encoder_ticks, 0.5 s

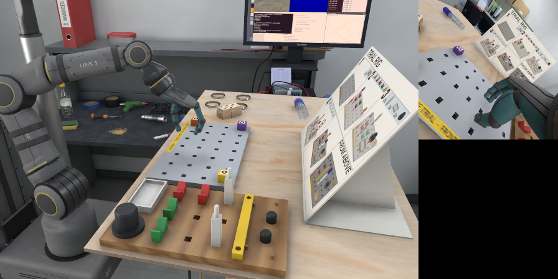R joints 9 -32 31 109 3 63 22, 339 167 78, 0 1 -100, 100 1 0, 35, tips 13 16 104, 17 63 105, 3 63 105. Torso joints 509. Base. Camera 576 -590 438, -21 87 -44, 97 23 -1
2152,1689,2402,3289,2085,2766,2300,35,13,16,104,17,63,105,3,63,105,509,0,0,2048

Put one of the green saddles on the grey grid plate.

2138,1681,2107,3346,2106,2743,2007,36,13,15,104,17,63,105,3,63,105,509,0,0,2048
